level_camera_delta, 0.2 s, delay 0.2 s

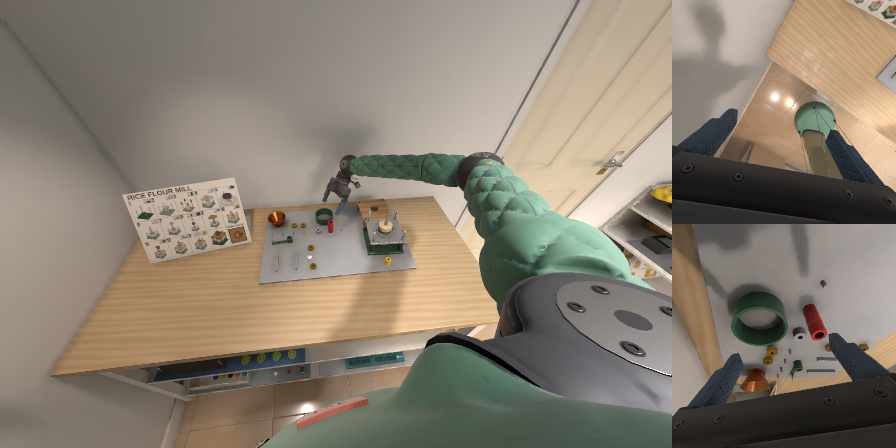R -20 690 812, -39 88 -26, 54 -1 -84, 106. L -730 179 146, 0 100 0, 90 0 44, 110. Base. Head -26 45. Camera 811, 0 71 71, 100 0 0

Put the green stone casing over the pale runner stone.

R464526518501492500500 L499500499 B500500500
